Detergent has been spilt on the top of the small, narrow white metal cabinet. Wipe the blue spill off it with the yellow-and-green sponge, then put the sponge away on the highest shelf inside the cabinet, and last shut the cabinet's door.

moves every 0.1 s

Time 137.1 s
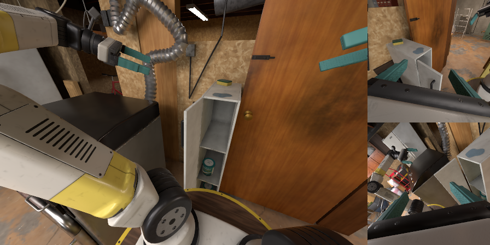C530 R577504329419541542557540572110e579494233 L466513382589538525517523404110e428503281

R500500499 L500499499
R500503507500502498500
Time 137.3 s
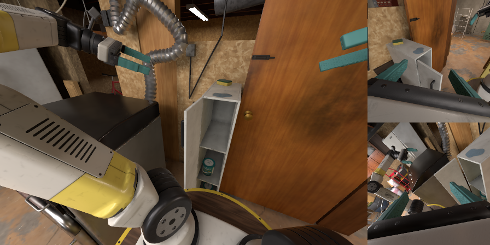C530 R577504329419541542558540571110e579494233 L466513382589538525517523404110e428503281

R502507521501505496500 L500500498
R503512535501508493500
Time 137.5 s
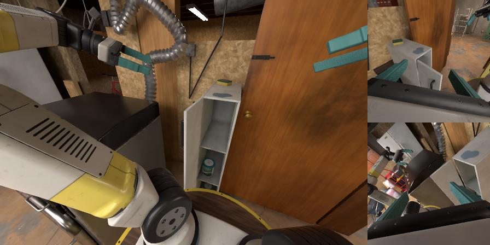C530 R578506335423544546562537569110e578493235 L466513382589538525517523404110e428503281

R504516546501511490500
R504517552502512489500
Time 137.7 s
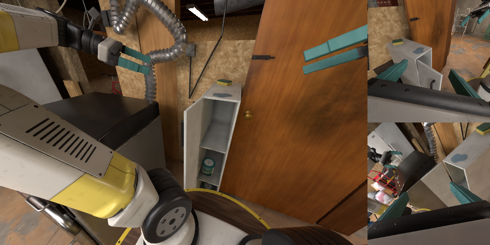C530 R579510347431550552571531563110e577491238 L466513382589538525517523404110e428503281

R504517553502513489500
R505517553502513489500
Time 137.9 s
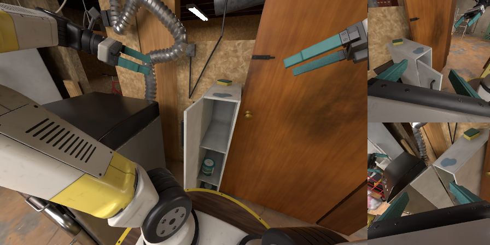C530 R579514358440554559578525557110e576490243 L466513382589538525517523404110e428503281

R506517552502513489500
R506517552502514489500
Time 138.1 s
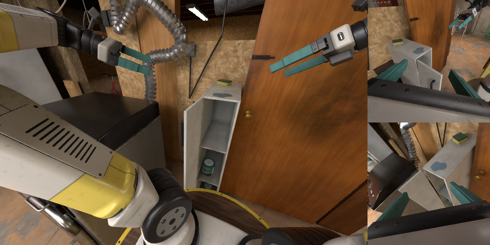C530 R581518370450558564585518550110e575489247 L466513382589538525517523404110e428503281

R506517553502514489500
R505516553502513489500
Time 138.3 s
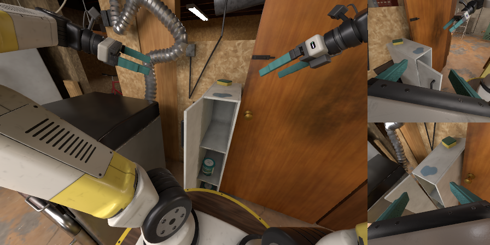C530 R582522382462561569591510541110e574488252 L466513382589538525517523404110e428503281

R505515552502512489500
R504514552503512490500
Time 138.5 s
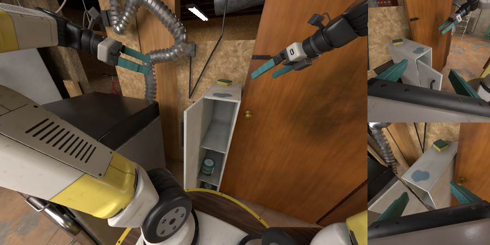C530 R583524391470563572593504535110e573487259 L466513382589538525517523404110e428503281

R504513552503511492500
R503513552503510493500
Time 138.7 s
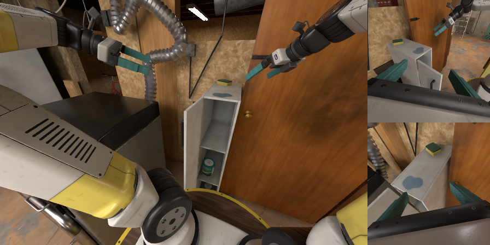C530 R584528405482563575596497526110e573486267 L466513382589538525517523404110e428503281

R501513553503510493500
R500511553504509494500
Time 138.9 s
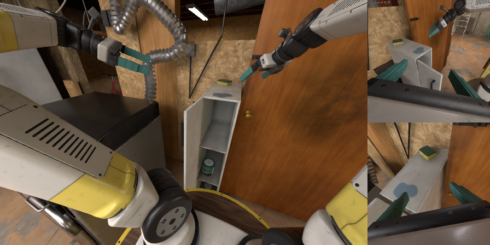C530 R584532417490563577598491519110e571487276 L466513382589538525517523404110e428503281

R499509553504507496500
R498509552504506498500e487509548
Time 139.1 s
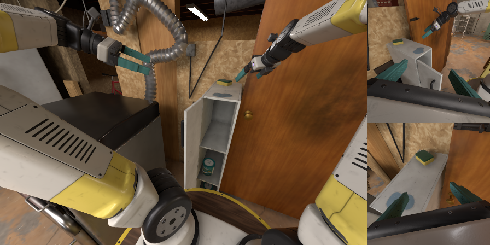C530 R583534429495561579598489514110e570488286 L466513382589538526517523404110e428503281

R497508553505505499500
R494506553506504501500
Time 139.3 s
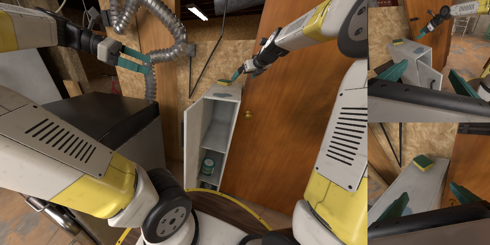C530 R582536441498559581599488511110e567491297 L466513381589538526517523404110e428503280

R493505553506502503500
R491504553506501504500
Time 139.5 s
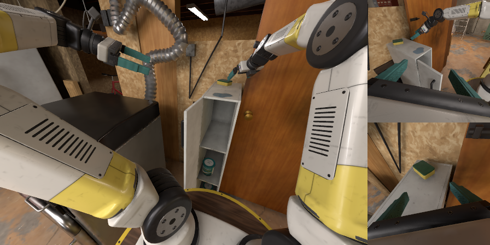C530 R580537453498556583599490510110e566495307 L466513381589538526517523404110e428503280

R491503553507500506500
R490503551507499506500
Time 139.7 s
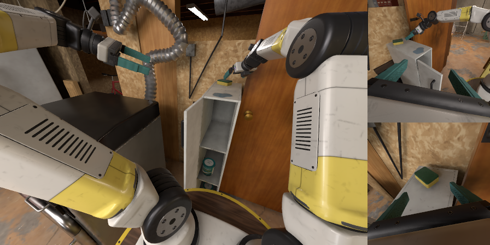C530 R578538465495552585599494509110e566500317 L466513381589538526517523404110e428503280

R492502547507499505500
R492501539506499505500
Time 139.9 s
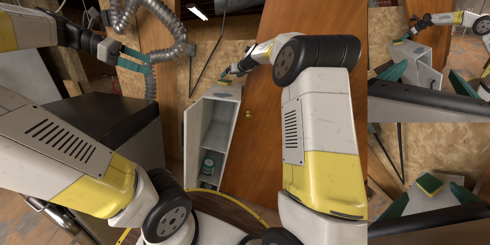C530 R576539472493549587599497510110e566507326 L466513381589538525517523404110e428503280

R495500527504499504500
R498499515503500502500
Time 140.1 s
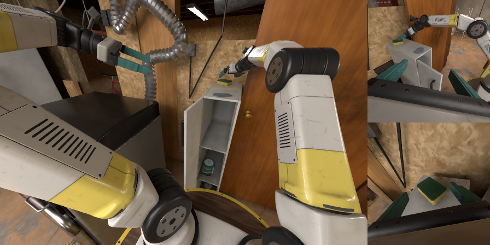C530 R575540480491547588599500510110e567512332 L466513381589538525517523404110e428503280

hold
R499498499
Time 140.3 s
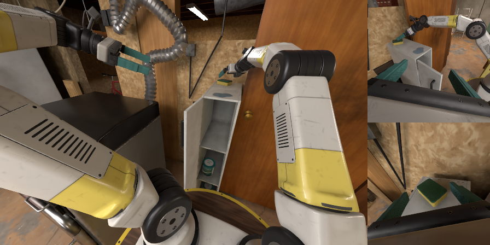C530 R575540481491546588599500510110e567513333 L466513381589538525517523404110e428503280

hold
hold
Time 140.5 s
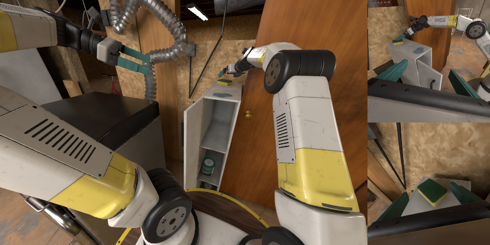C530 R575540481491545589599500510110e567513333 L466513381589538525517523404110e428503280

hold
hold
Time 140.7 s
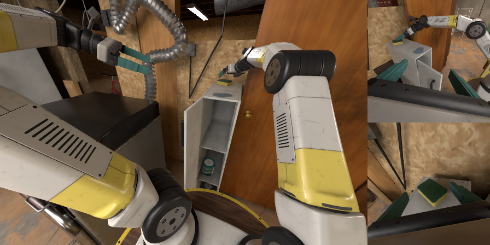C530 R575540481491545589599500510110e567513333 L466513381589538525517523404110e428503280

R502498497
hold
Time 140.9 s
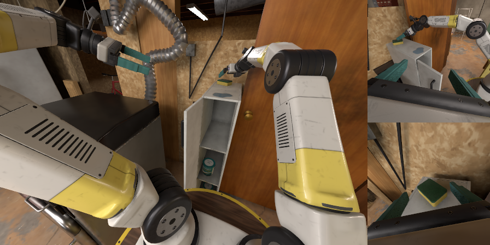C530 R575539481491545589599500510110e567513333 L466513381589538525517523404110e428503280

hold
hold
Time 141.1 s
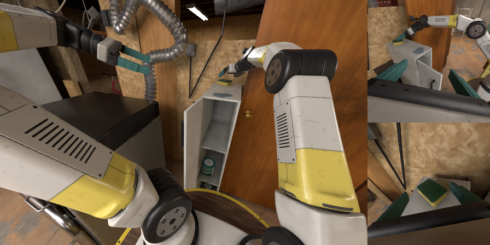C530 R575539481491545589599500510110e567513333 L466513381589538525517523404110e428503280

R499505506502497501500
R499511515503494501500
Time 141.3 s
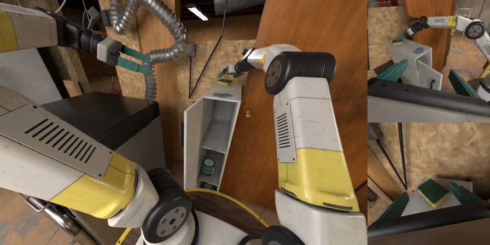C530 R575541483488544589599500513110e568514334 L466513381589538525517523404110e428503280

R500516519503493501500
R498515519503494501500
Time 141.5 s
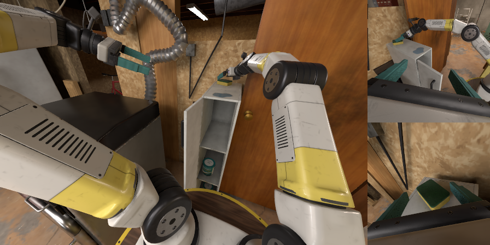C530 R574545487483542589598500518110e571519338 L466513381589538525517523404110e428503280

R498514516503495500500
R498514514502496500500
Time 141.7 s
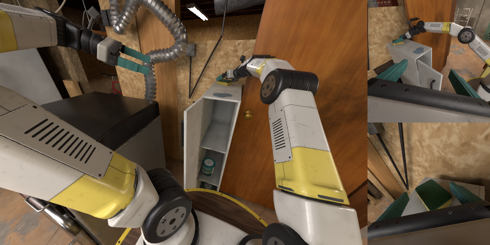C530 R574548491480541589598500522110e573525342 L466513381589538525517523404110e428503280

R499512511
R498510509500498500500
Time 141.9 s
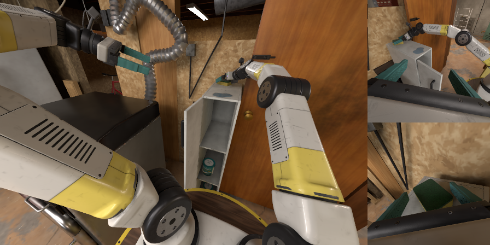C530 R573551494479541589597500523110e573530346 L466513381589538525517523404110e428503280

R499505504
hold
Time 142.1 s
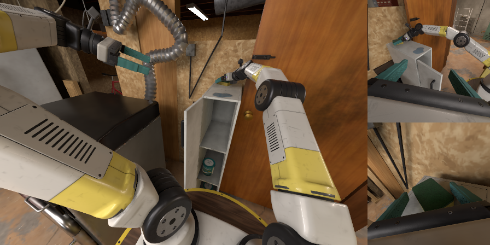C530 R573552495478541588597500524110e573533348 L466513381589538525517523404110e428503280

hold
R500499498501500501460
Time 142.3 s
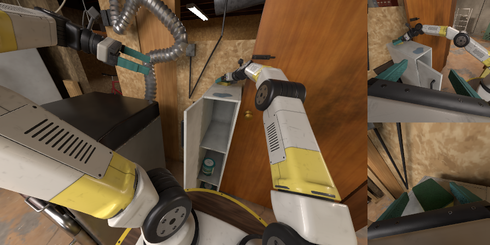C530 R573552495478541589597500524110e574533348 L466513381589538525517523404110e428503280

R500499498500500501460
R501499498500500500460
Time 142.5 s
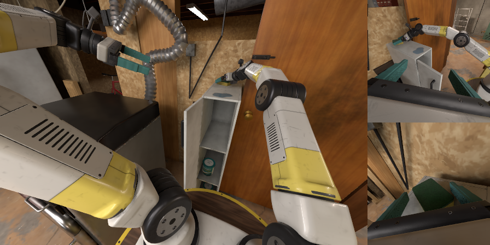C530 R573552495478541589597501524110e574533348 L466513381589538525517523404110e428503280

hold
hold
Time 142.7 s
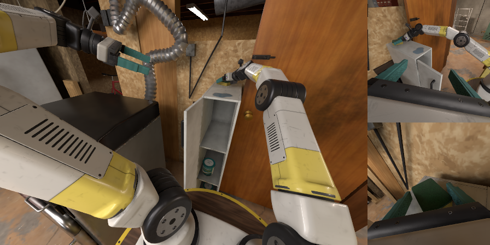C530 R573552495478541589597500524082e574533348 L466513381589538525517523404110e428503280

R501499497500500500460
R500499498500500500490
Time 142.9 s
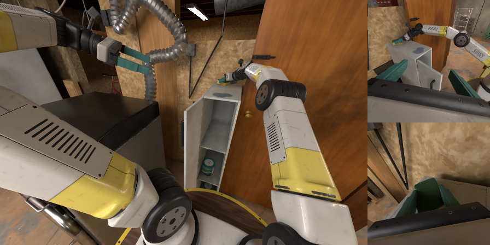C530 R573552495478541589597500524054e574533348 L466513381589538525517523404110e428503280

R500500498500500500490
hold
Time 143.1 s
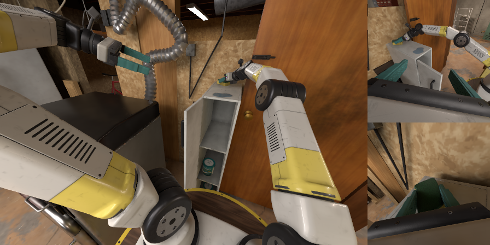C530 R573552495478541589597500524054e574533348 L466513381589538525517523404110e428503280

hold
hold
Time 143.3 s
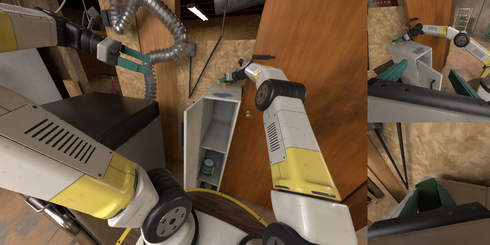C530 R573552495478540589597500524046e574533348 L466513381589538525517523404110e428503280

hold
hold
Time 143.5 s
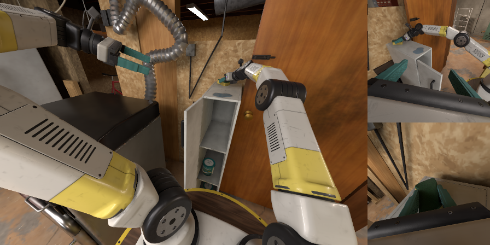C530 R573552495478540589597500524046e574533348 L466513381589538525517523404110e428503280

hold
R498491490500501500500
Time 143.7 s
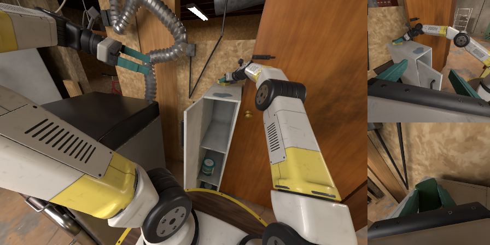C530 R573552495478541589597500524046e574533348 L466513381589538525517523404110e428503280

R495482481501503500500
R493482470502504500500
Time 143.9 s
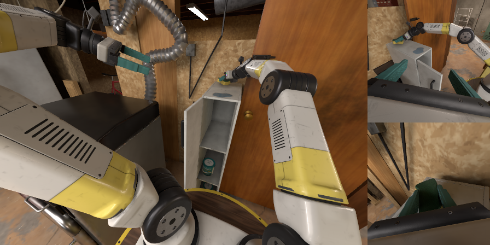C530 R571547490481539590598500521046e573526343 L466513381589538525517523404110e428503280

R494491461503505500500
R495495455504505501500
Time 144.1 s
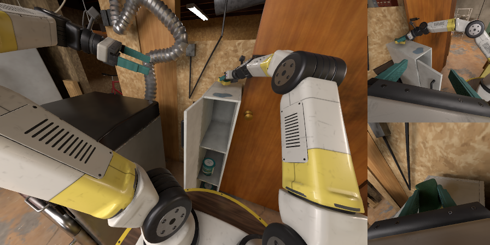C530 R570546481484537592599500517046e574515334 L466513381589538525517523404110e428503280

R493497449504506501500
R492499446504506501500
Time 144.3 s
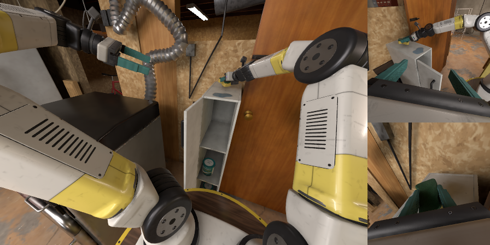C530 R568545470488533594599500512046e578506322 L466513381589538525517523404110e428503280

R491499444504506501500
R492499444503507501500e514480456
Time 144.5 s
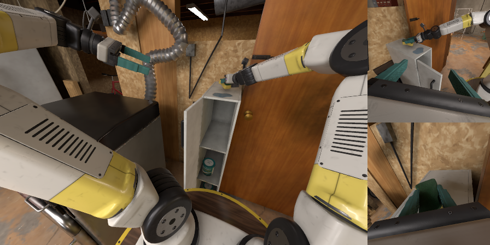C530 R566545458493530595600500507046e584502312 L466513381589538525517523404110e428503280

R490499445503508501500e496478458
R489499446502510501500e483478460
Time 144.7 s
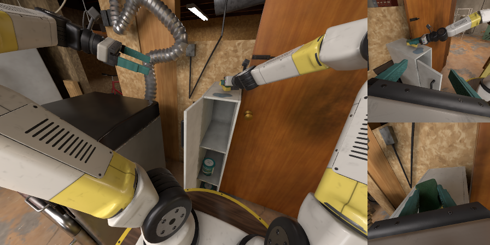C530 R564544446499528596600500501046e584497302 L466513381589538525517523404110e428503281

R491500446500513501500e475479462
R492501448498516501500e472482465
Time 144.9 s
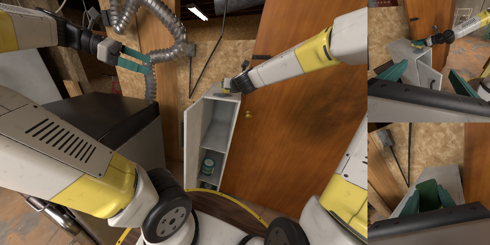C530 R562544435509528596600501490046e579492293 L466513381589538525517523404110e428503281

R492502451496518502500e475487472
R492502455494518502500
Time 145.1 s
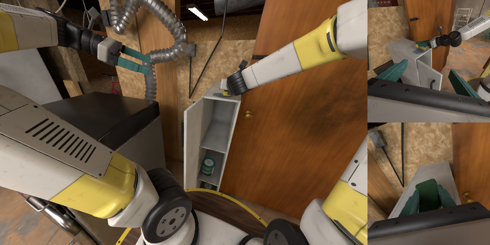C530 R560545424522530593597501477046e573489286 L466513382589538525517523404110e428503281

R493503460493518502500
R493503463493518502500
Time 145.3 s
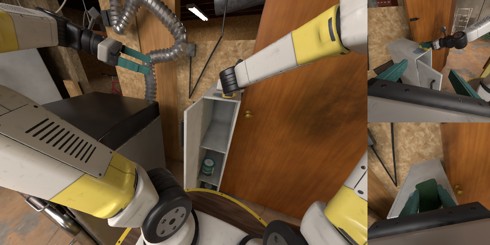C530 R558545416533535588593501464046e570487283 L466513382589538525517523404110e428503281

R492503465494517502500
R492505470495513502500
